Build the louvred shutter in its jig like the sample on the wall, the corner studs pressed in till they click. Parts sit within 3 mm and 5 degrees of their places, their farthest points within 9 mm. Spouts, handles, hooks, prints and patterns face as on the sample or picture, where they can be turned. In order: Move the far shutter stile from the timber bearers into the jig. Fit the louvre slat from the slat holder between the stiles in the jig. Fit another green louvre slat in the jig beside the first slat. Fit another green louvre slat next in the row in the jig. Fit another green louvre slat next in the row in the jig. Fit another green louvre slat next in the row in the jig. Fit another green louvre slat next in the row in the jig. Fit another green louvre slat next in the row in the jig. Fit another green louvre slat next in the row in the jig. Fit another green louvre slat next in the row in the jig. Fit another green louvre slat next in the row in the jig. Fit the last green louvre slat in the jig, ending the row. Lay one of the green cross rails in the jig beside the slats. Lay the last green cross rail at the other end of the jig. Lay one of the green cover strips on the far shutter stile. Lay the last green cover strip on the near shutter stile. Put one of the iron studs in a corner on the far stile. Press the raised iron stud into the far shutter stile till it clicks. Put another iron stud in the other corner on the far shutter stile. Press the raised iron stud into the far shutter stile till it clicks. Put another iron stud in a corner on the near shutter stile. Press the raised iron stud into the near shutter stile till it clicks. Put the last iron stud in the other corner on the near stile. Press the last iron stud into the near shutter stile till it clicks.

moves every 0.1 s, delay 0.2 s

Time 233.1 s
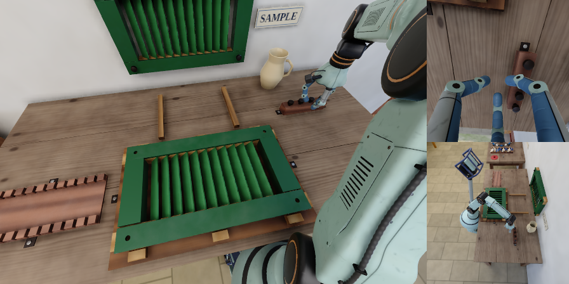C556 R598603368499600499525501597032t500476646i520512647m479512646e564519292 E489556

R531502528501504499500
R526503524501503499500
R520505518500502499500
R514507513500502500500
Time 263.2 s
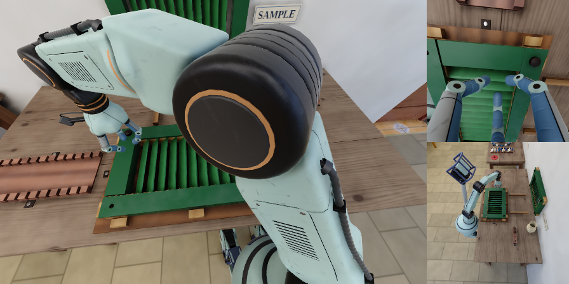C556 R433601320501600499533500594031t500476647i521512647m480512646e505523279 E489556

B478470523
B481475519
B485480515
B489486511
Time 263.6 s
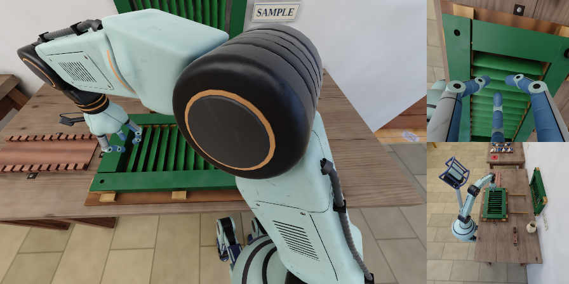C556 R433601320501600500533500594031t500476647i521512647m480512646e505523279 E489556

B494492506
hold
hold
hold
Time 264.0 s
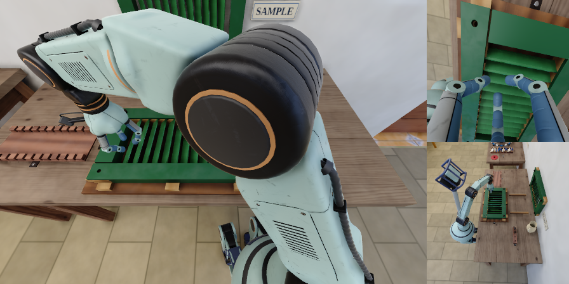C556 R433601320501600500533500594031t500476647i521512647m480512646e507523278 E489556

hold
hold
R501496501
R504491502
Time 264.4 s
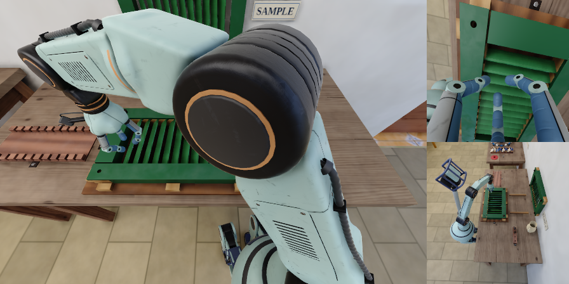C556 R433601320501600499533500594031t500476647i521512647m480512646e507523278 E489556

R513489506
R524489512500501500500
R536493519500502500500
R545499525500502500500
